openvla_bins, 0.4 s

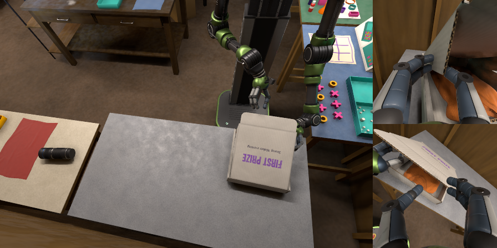R 370 -91 1045, 0 100 7, -87 4 -49, 47, tips 0 -32 145, 12 31 147, -12 31 147. L 527 119 1057, -42 77 -48, -91 -37 19, 0, tips 0 4 143, 12 -9 145, -12 -11 146. Base. Camera 1943, -9 -47 -88

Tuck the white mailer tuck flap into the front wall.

148 137 105 159 97 128 108 128 126 128 128 131 128 128 130 128 128 128 128 128 128 128 0 128 128 128 128 128 128 128 128 128 128 128 128
